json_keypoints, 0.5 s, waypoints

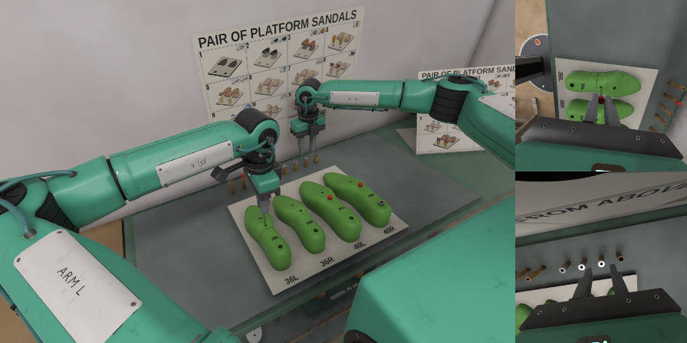R 723 -185 89, -1 0 -100, 0 -100 0, 33. L 488 96 160, 0 0 -100, 100 -7 0, 12. Base. Camera 84 257 614, 73 -28 -62, -42 -90 -8
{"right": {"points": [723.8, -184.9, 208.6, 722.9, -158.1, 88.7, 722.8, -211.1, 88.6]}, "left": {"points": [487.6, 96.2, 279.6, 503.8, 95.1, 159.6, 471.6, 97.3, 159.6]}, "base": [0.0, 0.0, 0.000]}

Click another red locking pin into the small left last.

{"right": {"points": [721.9, -184.5, 188.6, 722.9, -158.1, 68.6, 722.8, -211.1, 68.7]}, "left": {"points": [487.4, 96.2, 277.6, 497.7, 95.6, 157.6, 477.7, 96.9, 157.5]}, "base": [0.0, 0.1, 0.000]}
